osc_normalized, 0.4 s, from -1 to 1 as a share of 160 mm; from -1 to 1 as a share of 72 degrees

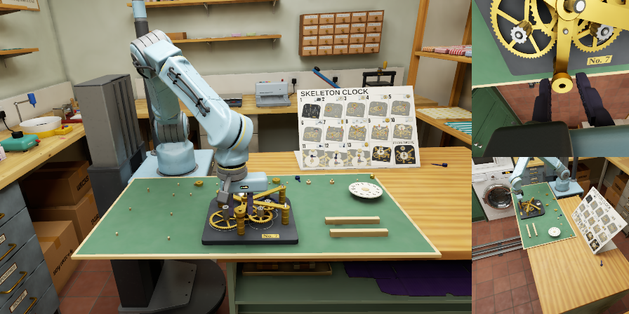R 316 -499 94, 0 0 -100, 100 8 0, 32. Base. Camera 364 -1122 482, -6 92 -38, 100 4 -5

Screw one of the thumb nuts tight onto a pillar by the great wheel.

[0.021, -0.028, 0.003, 0.005, 0.000, 0.258, 0.47, 0.000, 0.000, 0.000]
